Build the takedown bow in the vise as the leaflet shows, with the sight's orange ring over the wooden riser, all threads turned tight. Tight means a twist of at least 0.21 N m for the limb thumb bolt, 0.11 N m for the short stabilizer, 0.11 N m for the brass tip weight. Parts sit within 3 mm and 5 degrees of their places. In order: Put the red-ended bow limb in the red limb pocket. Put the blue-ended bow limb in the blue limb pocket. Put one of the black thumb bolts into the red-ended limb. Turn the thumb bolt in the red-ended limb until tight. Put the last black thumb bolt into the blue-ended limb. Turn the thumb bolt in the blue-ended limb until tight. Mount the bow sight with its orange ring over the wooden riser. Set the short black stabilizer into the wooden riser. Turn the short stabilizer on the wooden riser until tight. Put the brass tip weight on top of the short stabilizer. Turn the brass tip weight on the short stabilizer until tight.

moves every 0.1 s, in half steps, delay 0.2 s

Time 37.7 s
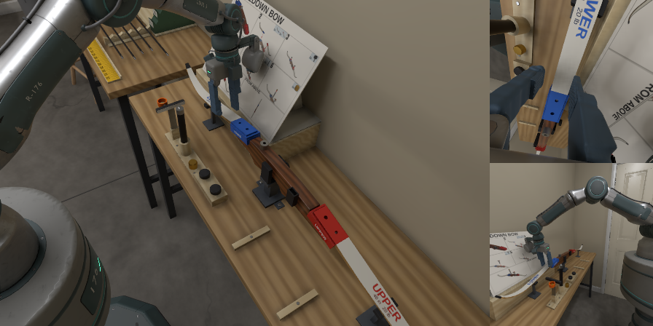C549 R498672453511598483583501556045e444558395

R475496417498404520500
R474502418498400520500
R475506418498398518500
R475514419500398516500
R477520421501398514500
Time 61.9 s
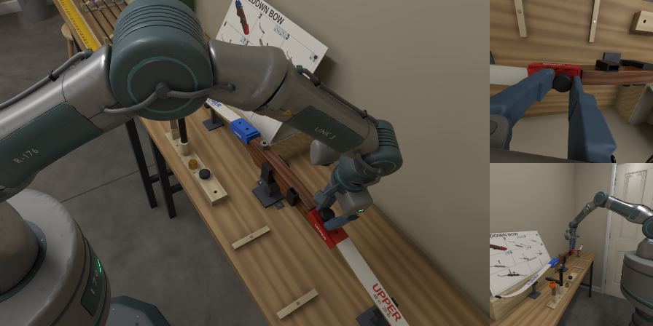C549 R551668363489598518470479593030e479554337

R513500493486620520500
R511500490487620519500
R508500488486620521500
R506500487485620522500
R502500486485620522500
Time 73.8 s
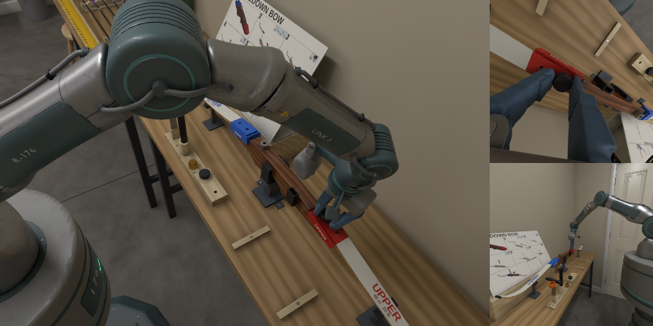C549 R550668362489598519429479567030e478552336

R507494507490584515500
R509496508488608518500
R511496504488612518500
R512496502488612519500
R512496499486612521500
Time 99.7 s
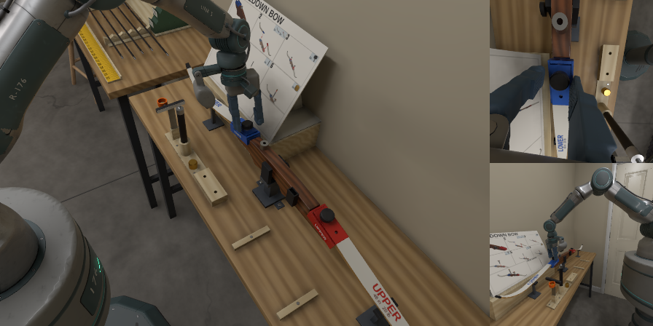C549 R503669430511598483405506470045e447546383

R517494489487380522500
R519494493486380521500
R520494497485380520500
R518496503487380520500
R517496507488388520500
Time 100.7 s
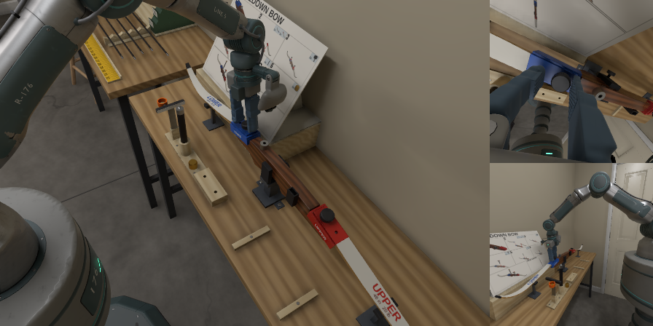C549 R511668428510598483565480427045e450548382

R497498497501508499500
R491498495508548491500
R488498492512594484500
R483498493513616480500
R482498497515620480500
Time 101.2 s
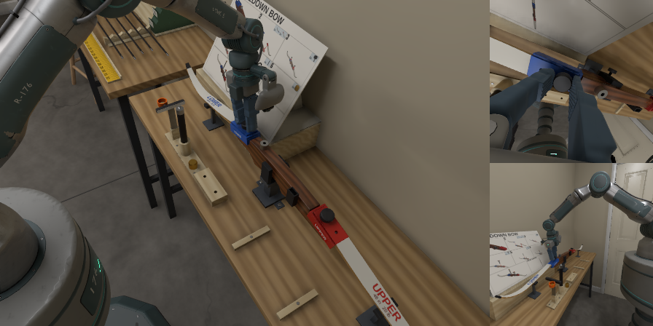C549 R510668428511598483554480419030e450548382

R482500501516620480500
R482500503515620479500
R485500506515620479500
R487500509516620480500
R489500512516620478500
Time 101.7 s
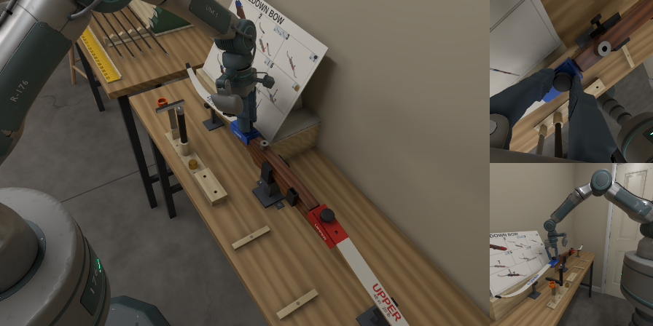C549 R506668428511598482451490414030e448546382

R492500514515618479500
R497500514515618478500
R500500514516620476500
R503500514517620477500
R506498513516620477500
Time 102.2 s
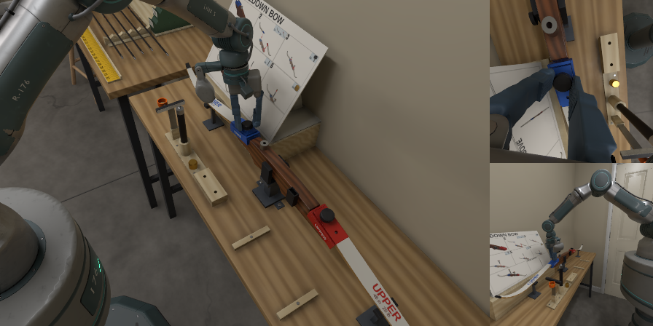C549 R504669431510598482401511504030e447548384

R508498510514620476500
R511498506514620477500
R512496504514620478500
R513496501514620478500
R513496496513620476500
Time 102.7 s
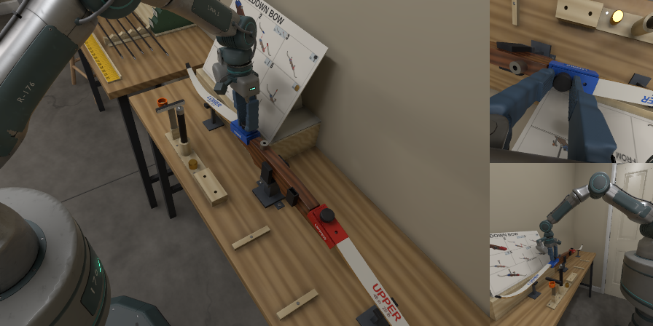C549 R506669434510598483462520590030e449551386

R512494494513620478500
R510494491513620478500
R510494488513620477500
R507494486513620478500
R504494485513620480500
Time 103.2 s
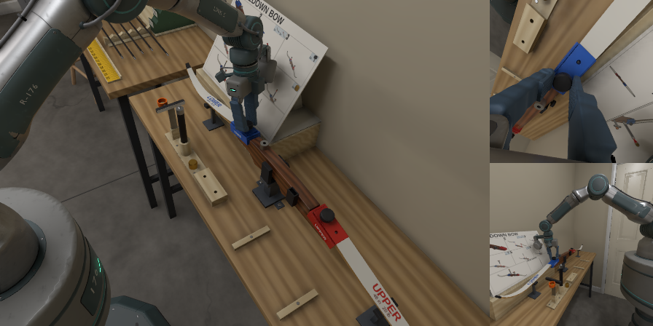C549 R510669434511598483566506575030e450552385

R499494482513620480500
R497494483512614480500
R496496488508572488500
R497496495503528495500
hold
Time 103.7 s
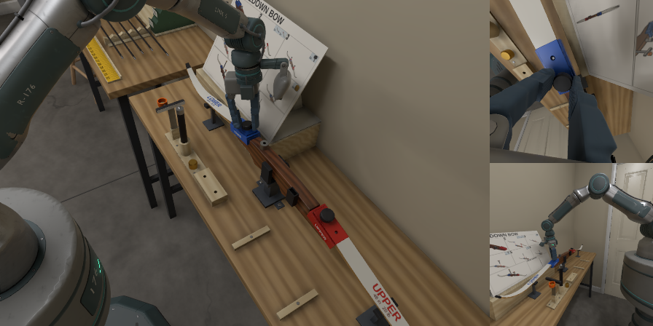C549 R511668430511598483596485478030e451550383

hold
R497498499500500500515
hold
hold
hold
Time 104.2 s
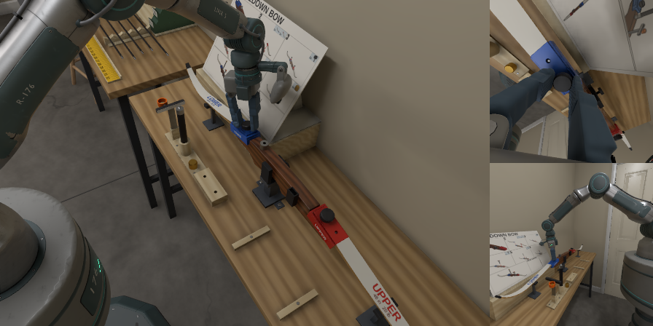C549 R511668430511598483593484466030e451549383

R498498501499492503500
R502498506495450510500
R506498511489406517500
R503500514486384520500
R496502516486380522500
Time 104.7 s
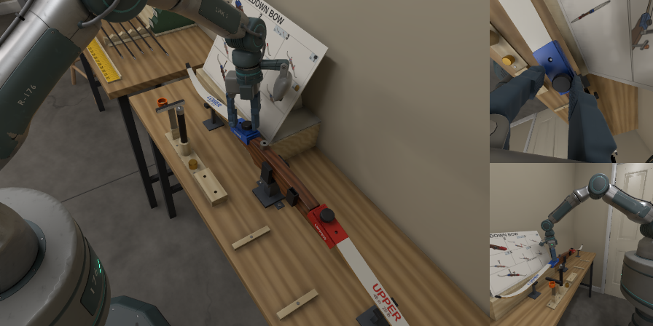C549 R512668431511598483599487489045e451550383

R491500516487380522500
R485500513488380521500
R481500508488380521500
R479500506486380521500
R479500502486380522500
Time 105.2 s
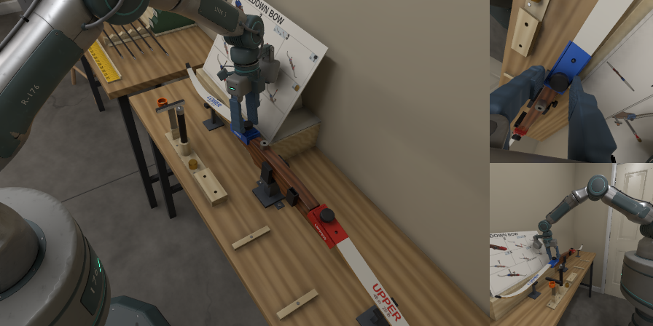C549 R510669435511598483555508583045e451553386

R479500497487380522500
R480498492486382522500
R480496488487382522500
R482496485488380521500
R484496481486380522500
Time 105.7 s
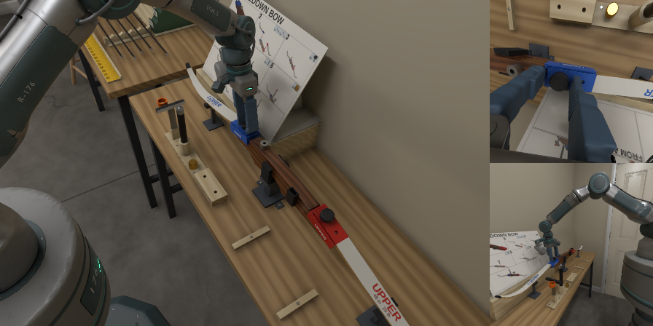C549 R505670435511598483451520585045e448551387

R489496478484380521500
R495494478486380521500
R499494475487380522500
R503492476487380523500
R506492479486380522500
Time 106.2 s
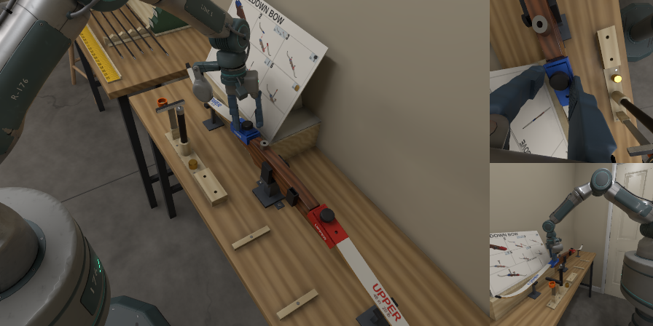C549 R503669431511598483401510491045e447547384

R512492483487380520500
R515494486486380519500
R517494489486380520500
R519494493486380521500
R520494497487382522500
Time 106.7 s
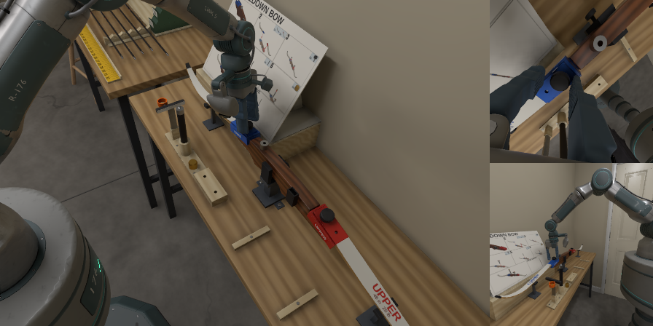C549 R506668426511598483463488408045e448545382

R518496503487380520500
R515496507488388518500
R506498507493428512500
R499498504497472505460
R496498502500496500460
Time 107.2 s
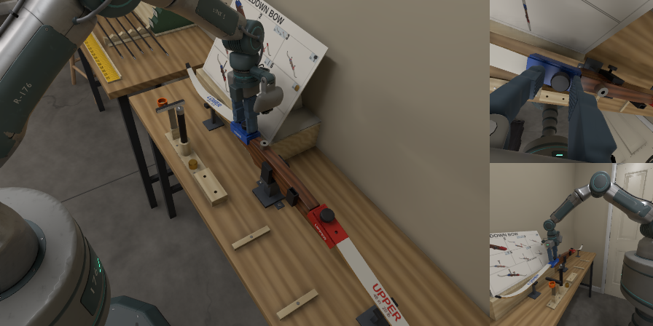C549 R511668427511598483562480424045e450548382

R496498499500502500460
hold
R497496497500500500469
hold
R497496497501508499500
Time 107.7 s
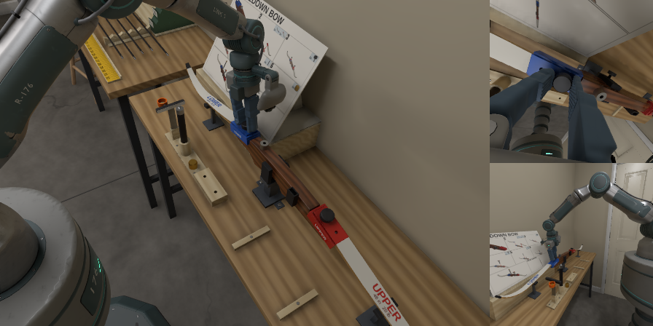C549 R510668428511598483565480427030e450548382

R493496493505548491500
R487498491511592484500
R483498493514616478500
R482498497515620478500
R482500499514620480500
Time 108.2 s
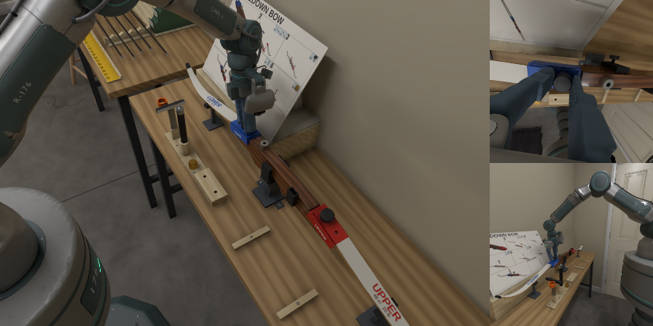C549 R509668427511598483526481405030e450547382

R482500503515618479500
R483500507515620479500
R485500510515620478500
R489500512516620478500
R491500513515618479500
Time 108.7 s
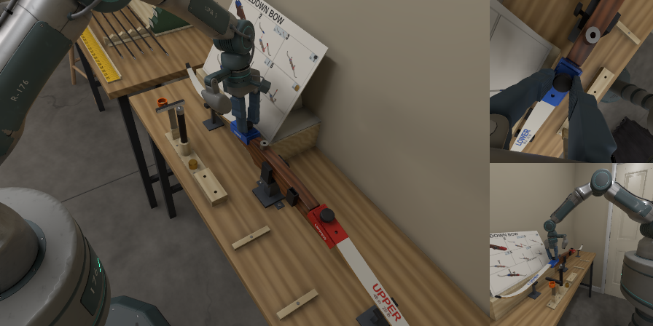C549 R505669428511598482425496434030e448546383

R496500516515618478500
R500500514516620478500
R503498514515620477500
R506498513516620477500
R509498511514620476500
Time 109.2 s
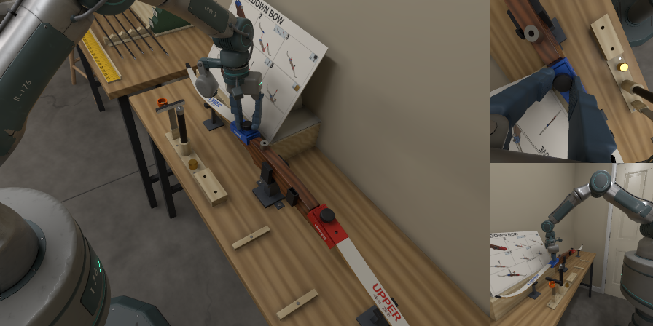C549 R504669432510598482408516536030e448549385

R511496509514620477500
R514496505515620476500
R514496502514620478500
R515494499513620476500
R514494494513620478500
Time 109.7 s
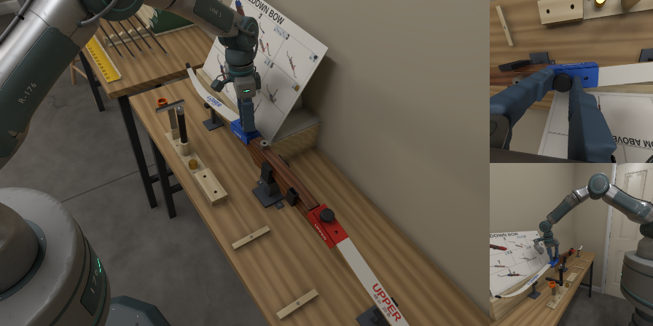C549 R507670434510598483483519597030e449551386

R512494491513620478500
R510494488513620477500
R507494486513620478500
R505494484514620478500
R501494483514620478500
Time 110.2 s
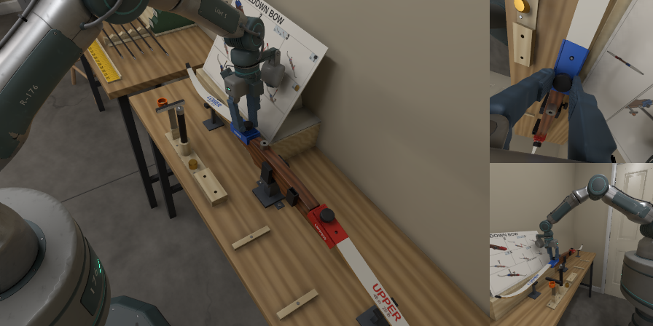C549 R511669433511598483586499550030e451552385

R497494483512614480500
R496496488508572488500
R497496495503528495500
hold
hold
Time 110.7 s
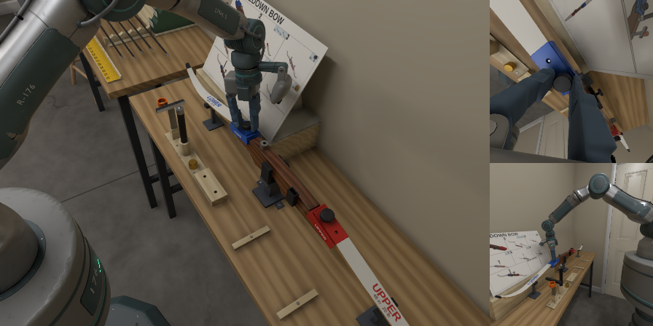C549 R511668430511598483593484467030e451550383

R499496498500500500515
hold
hold
hold
R497498499499492503500
R501498504495456508500
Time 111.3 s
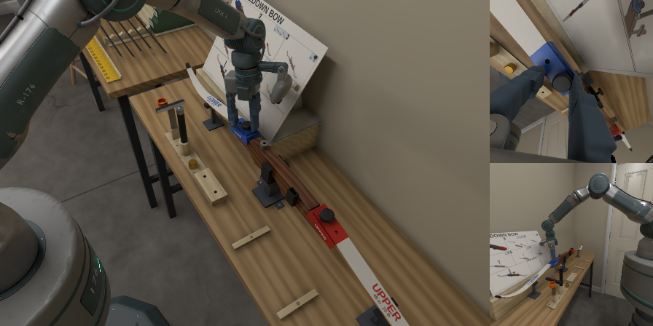C549 R512668430511598483593484466045e451550383

R505498509490414514500
R503498514488394519500
R499500516489390521500
R492500515489390520500
R487500512488388519500
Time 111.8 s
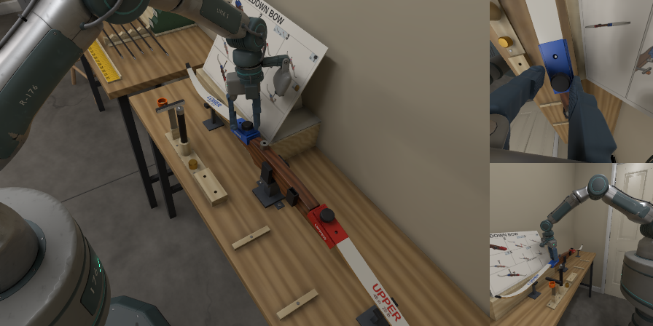C549 R512668432511598483598492517045e451552384

R485500509488388518500
R483502506489390520500
R481500503489390519500
R479500502488390519500
R479498497487390520500
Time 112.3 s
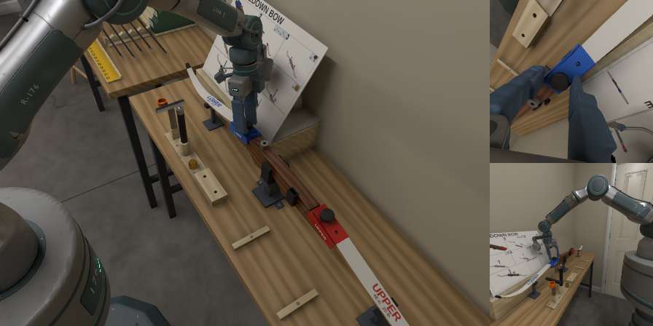C549 R510669435511598483538512592045e450553386

R480498491487390519500
R483496487489390520500
R483496485488390521500
R488496483487390520500
R489496481487390519500
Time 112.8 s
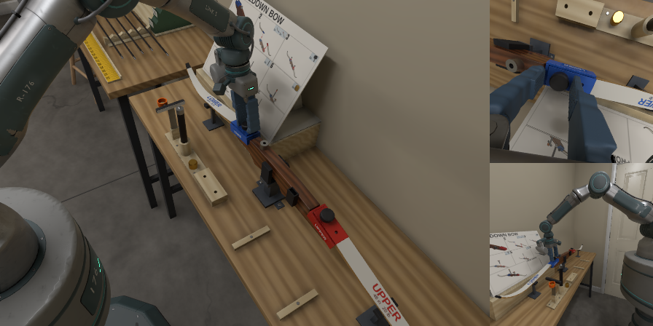C549 R505670435511598483441520578045e448550386

R494492478488390519500
R498494480487396519500
R503494488491434513500
R506496495498476506460
R504496499500496500460
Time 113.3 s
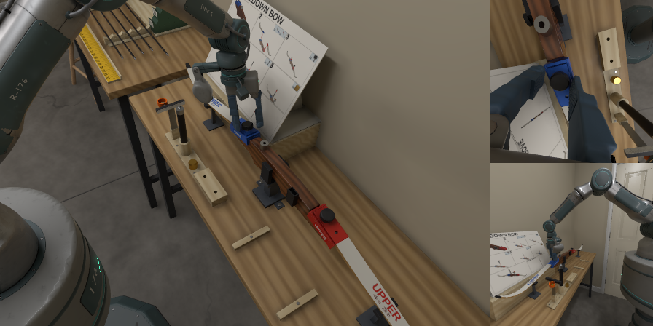C549 R503669431511598483401511499045e447547384

R500498498500500500460
R498498500500502500490
R496498499500508498490
R497498505506544491490
R498500510509586483500
